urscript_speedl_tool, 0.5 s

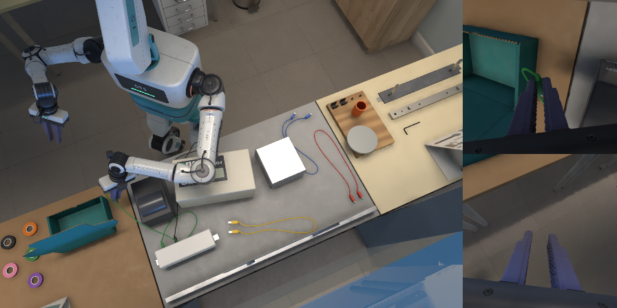R -754 1249 521, -26 90 -35, -95 -18 25, 24. L -500 1326 295, -34 90 -28, 71 43 56, 10. Base. Camera 1458, -1 94 34, 100 1 0

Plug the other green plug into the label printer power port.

speedl(in_tool([0.000, 0.000, 0.000, 0.00, 0.00, 0.00]), a=5) # right
rq_move(207) # right
speedl(in_tool([0.000, 0.000, 0.000, 0.00, 0.00, 0.00]), a=5) # left
rq_move(255) # left
set_base([-0.032, 0.000, 0.000])
